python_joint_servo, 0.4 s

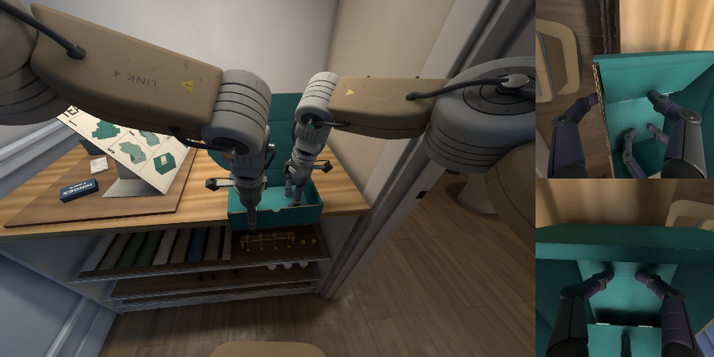R joints 115 -5 -118 57 -66 35 -30, 492 -58 19, 2 15 -99, -99 -12 -4, 30, tips 0 -24 146, 0 22 146. L joints 130 -7 -116 93 -64 19 17, 430 49 49, 27 5 -96, 95 13 28, 68, tips 0 42 146, 0 -43 146. Torso joints 355. Base. Head 1 40. Camera 121 1 413, 76 1 -65, 2 -100 0
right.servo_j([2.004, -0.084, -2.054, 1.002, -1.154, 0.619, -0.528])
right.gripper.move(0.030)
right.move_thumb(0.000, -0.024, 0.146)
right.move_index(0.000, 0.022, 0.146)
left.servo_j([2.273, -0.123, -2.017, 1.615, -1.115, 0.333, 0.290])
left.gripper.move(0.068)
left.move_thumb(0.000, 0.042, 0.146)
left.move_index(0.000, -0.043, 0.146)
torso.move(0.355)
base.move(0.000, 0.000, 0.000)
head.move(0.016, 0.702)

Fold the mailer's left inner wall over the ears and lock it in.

right.servo_j([1.983, -0.071, -2.043, 1.034, -1.140, 0.575, -0.514])
right.gripper.move(0.055)
right.move_index(0.000, 0.048, 0.151)
left.servo_j([2.237, -0.145, -2.104, 1.485, -1.136, 0.530, 0.057])
left.gripper.move(0.036)
left.move_thumb(0.000, 0.030, 0.145)
left.move_index(0.000, -0.026, 0.144)
head.move(0.013, 0.703)
